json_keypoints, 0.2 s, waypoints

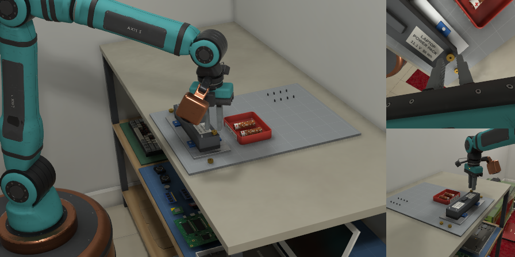R 650 -219 88, 0 0 -100, 95 -31 0, 23. Camera 541 -1786 898, 3 89 -46, 100 -7 -7
{"arm": {"points": [649.6, -219.5, 207.7, 629.2, -212.8, 87.7, 670.0, -226.1, 87.7]}}

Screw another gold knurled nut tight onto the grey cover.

{"arm": {"points": [639.5, -261.5, 202.2, 621.7, -274.1, 82.3, 656.3, -248.7, 82.1]}}
